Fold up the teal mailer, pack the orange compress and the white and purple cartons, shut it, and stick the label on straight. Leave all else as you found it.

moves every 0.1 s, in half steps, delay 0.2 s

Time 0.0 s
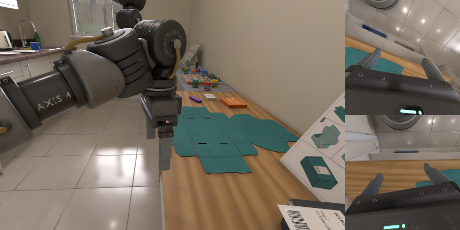C522 R496558337500600500469500595110e443527286 L460544447500600500469500595110e414450476

hold
B500500503
B500500513
B500500526
L497500503 B500500539
B500500549
R498498504 B500500559
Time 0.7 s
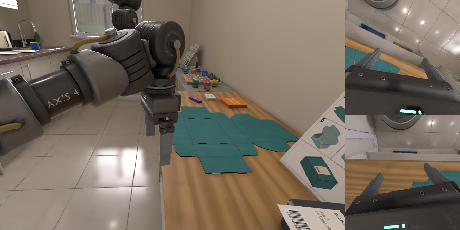C522 R494558345500600500462500593110e445527290 L451544452500600500462500593110e403450478

L497500500 B500500566
L497500500 B500500571
R499500498 B500500575
B500500577
B500500577
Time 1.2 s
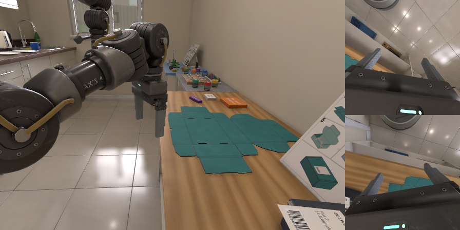C522 R485558373500600500441500580110e451527307 L416544465500600500441500580110e363450478

B500500573
B500500567
B500500559
B500500551
B500500540
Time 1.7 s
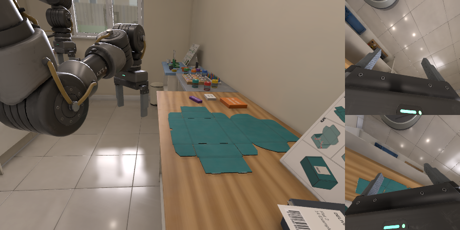C522 R467558398500600500421500562110e452527325 L377544469500600500422500562110e322450467

B500500530
R502500499 L503500500 B500500516
R503500497 L506498500 B502500505
B510500499
B522500499
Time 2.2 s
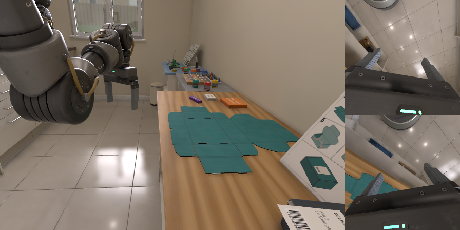C522 R460558405500600500416500554110e452527332 L364544468500600500416500554110e309450461

B534500500
L504506507 B545500500
L504506507 B554500500
B560500500
B563500500
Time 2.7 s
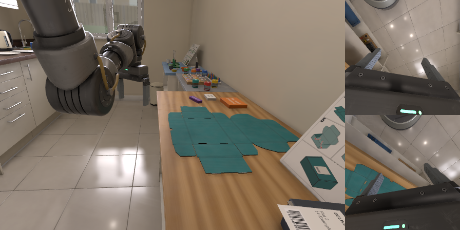C522 R471558422500600500416500554110e462527348 L375544484500600500416500554110e320450478

B564500500
B564500500
B562500500
B554500500
B546500500
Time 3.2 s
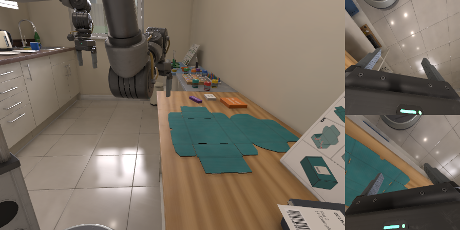C522 R490558451500600500416500554110e481527377 L394544513500600500416500554110e339450507

B537500500
B525500500
B513500500
B503500497
B500500489
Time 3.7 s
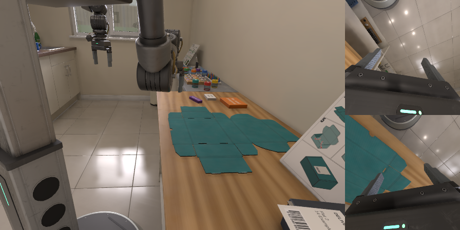C522 R499558465500600500416500554110e490527391 L403544528500600499416500554110e348450521

B499500477
R504500499 L504500499 B500500465
B500500454
R506502500 L507500502 B500500445
B500500438
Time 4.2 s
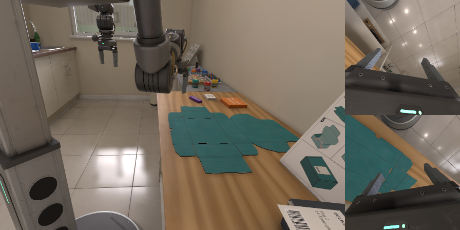C522 R507558457500600500422500562110e491527385 L418544529500600500422500562110e363450528

B500500432
L500498497 B500500426
R502500499 B500500424
B500500421
B500500422
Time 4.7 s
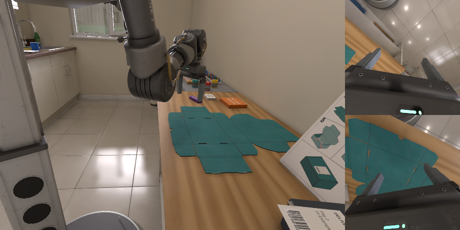C522 R524558432500600500441500581110e490527366 L456544524500600500441500581110e403450538

R499500498 B500500424
B500500427
B500500433
B500500440
L498500501 B500500446
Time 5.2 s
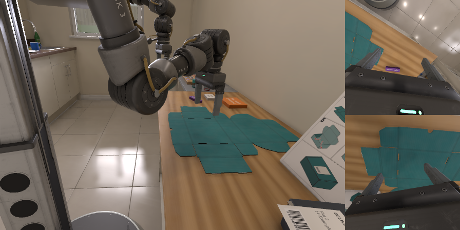C522 R533558404500600500463500593110e484527351 L492544511500600500463500593110e440450538

B500500457
B500500469
R498498501 L497500503 B500500479
B500500490
R498500504 L497500503
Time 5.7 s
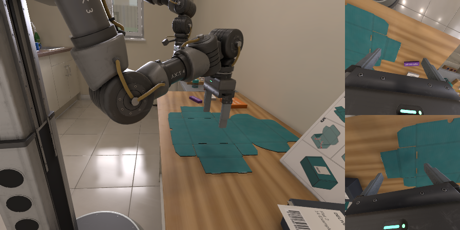C522 R536558385500600500479500598110e478527340 L512544497500600500479500598110e468450532

hold
hold
hold
hold
R500500500
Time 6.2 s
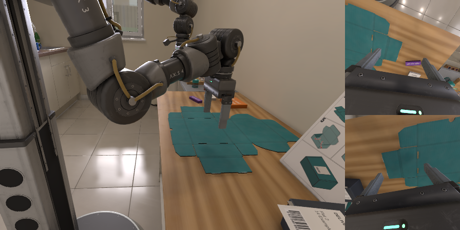C522 R535558385500600500480500598110e477527339 L513544497500600500480500598110e470450531

R507496508500496497500
R520488520501492489500
R534478536503484479500
R548466551503476470500
R555454572504468462500
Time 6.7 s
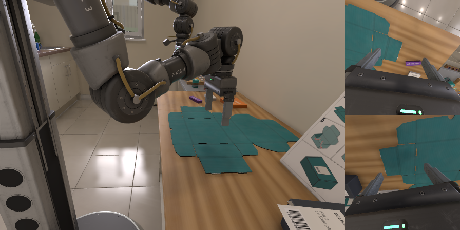C522 R539555389508600501474501596110e480526340 L513544497500600500480500598110e470450531

R558444590506462455500
R552432608509452450500
R538424626511444448500
R519420640511434445500
R493426647509426447500e573454505
